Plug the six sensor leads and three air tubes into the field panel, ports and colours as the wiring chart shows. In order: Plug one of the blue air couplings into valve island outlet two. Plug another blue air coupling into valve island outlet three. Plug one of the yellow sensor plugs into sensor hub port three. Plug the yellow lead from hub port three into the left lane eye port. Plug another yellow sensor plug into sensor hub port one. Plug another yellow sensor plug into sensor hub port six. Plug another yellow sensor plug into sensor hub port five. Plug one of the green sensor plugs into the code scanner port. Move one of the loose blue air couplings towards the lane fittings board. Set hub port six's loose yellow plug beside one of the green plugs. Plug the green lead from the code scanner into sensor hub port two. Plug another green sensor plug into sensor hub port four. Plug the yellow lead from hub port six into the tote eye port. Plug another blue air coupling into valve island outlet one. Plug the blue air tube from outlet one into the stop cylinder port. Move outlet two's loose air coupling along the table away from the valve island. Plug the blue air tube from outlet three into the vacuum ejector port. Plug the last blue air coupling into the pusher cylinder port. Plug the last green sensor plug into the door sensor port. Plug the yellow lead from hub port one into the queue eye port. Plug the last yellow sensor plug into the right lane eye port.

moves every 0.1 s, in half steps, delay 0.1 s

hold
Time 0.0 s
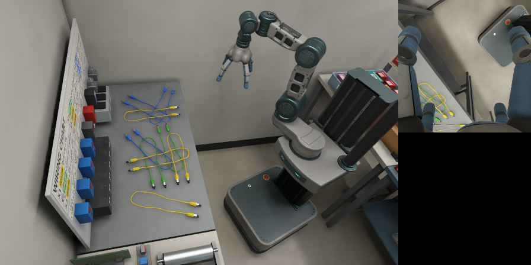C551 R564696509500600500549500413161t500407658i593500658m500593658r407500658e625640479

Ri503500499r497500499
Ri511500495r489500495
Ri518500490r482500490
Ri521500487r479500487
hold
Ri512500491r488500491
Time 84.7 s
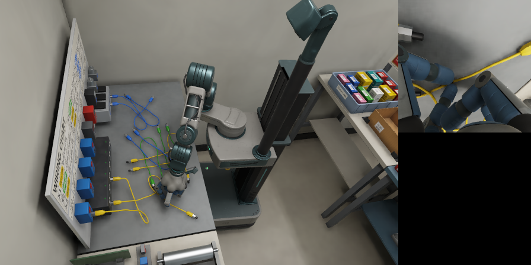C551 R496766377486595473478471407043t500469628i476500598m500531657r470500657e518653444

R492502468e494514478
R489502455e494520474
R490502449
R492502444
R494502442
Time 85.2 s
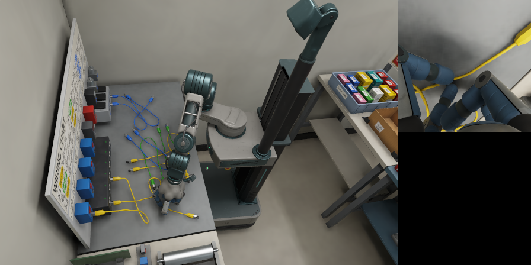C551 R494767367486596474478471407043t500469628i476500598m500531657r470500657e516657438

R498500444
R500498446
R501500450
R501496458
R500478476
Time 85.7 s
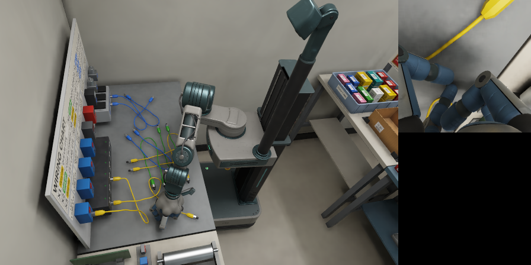C551 R494767352487596474478471407043t500469628i476500598m500531657r470500657e515662427

R499458492
R500448502
R500450502
R500470500
hold
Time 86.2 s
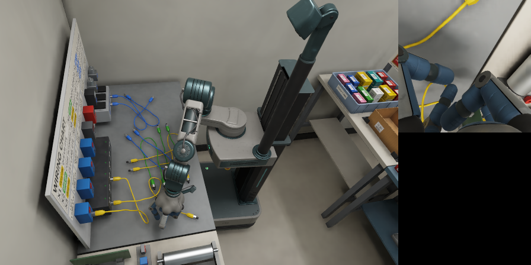C551 R494756350486595473478471407043t500469628i476500598m500531657r470500657e515659429

hold
R489500519504500502500
R479498542506498504500
R470496560508498505500
R465496569511498507500
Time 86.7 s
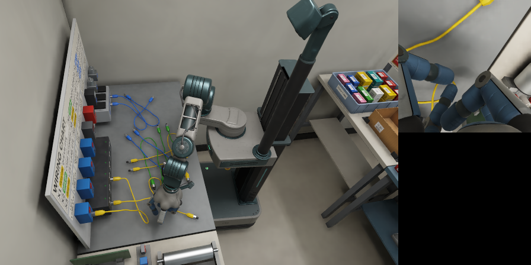C551 R490755356485596476480473406043t500469628i476500598m500531657r470500657e515657431

R463496573511496507500
R463498571511496507500
R466504563510498505500
R471518548508500503500
R478540528e492518499
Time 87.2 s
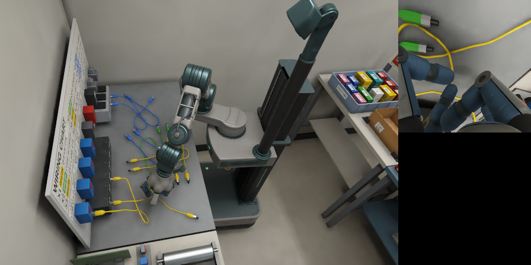C551 R481756374480597484484481403043t500469628i476500598m500531657r470500657e514653441

R483556513502500502500
R490550503
R498536498
R511518485
R524504472
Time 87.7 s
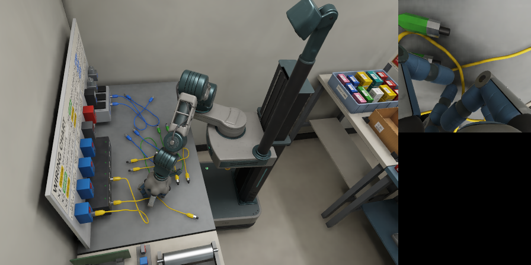C551 R478767377479597486484482403043t500469628i476500598m500531657r470500657e512658438

R533500460
R537500453
R539500451
R539498449
R537500449r501500500
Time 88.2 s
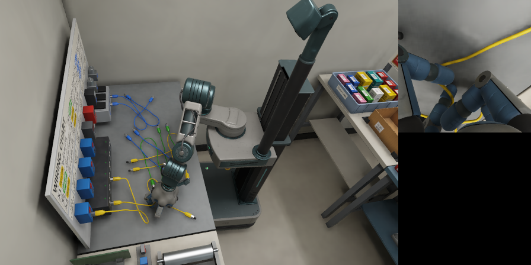C551 R487767365479597486484482403043t500469628i476500598m500531657r468500658e515660430

R537500449
R531500454
R524500470
R510494503
R498486532
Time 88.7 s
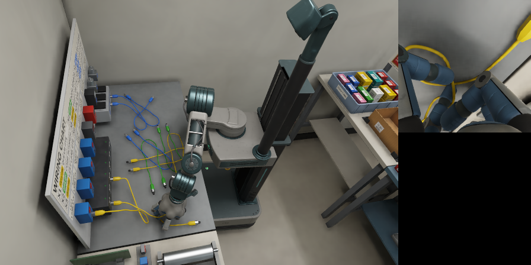C551 R495767354479597486484482403043t500469628i476500598m500531657r468500658e519663421

R493468539
R494452530
R496444522
R495450518
R497470508
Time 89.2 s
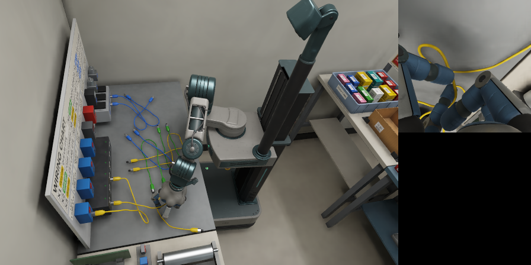C551 R494756362478596485484481403043t500469628i476500598m500531657r469500658e519656431

R498490502
hold
R500500500
hold
Rr493500500
Rr488500502
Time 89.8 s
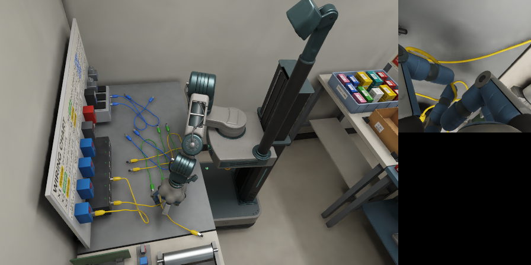C551 R493754363479597486484482403043t500469628i476500598m500531657r468500658e519654433

Rr487500503
Rr487500502
Rr489500501
Rr491500500
Rr491500499
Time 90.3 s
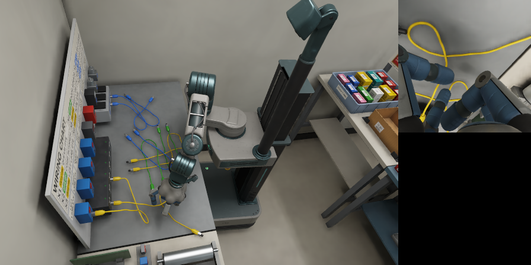C551 R493754363479597486484482403043t500469628i476500598m500531657r451500660e519654433

Rr491500499
Rr491500499
Rr491500499
Rr491500498
Rr493500499
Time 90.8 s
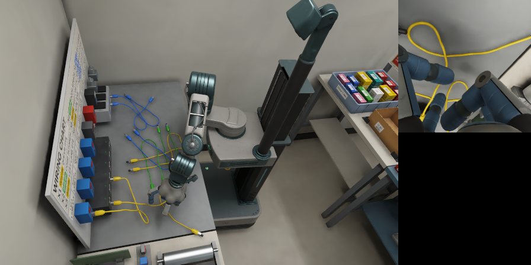C551 R493754363479597486484482403043t500469628i476500598m500531657r438500659e519654433

hold
Rr512500500
hold
Rr512500500
Rr510500500
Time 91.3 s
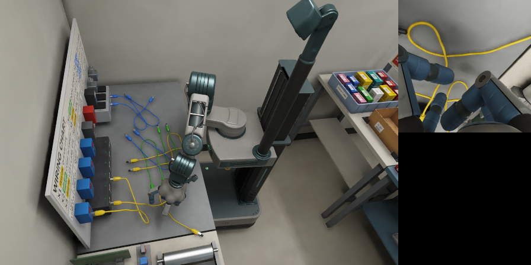C551 R493754363479597486484482403043t500469628i476500598m500531657r443500658e519654433

Rr509500500
Rr509500500
Rr509500500
Rr508500500
Rr508500500
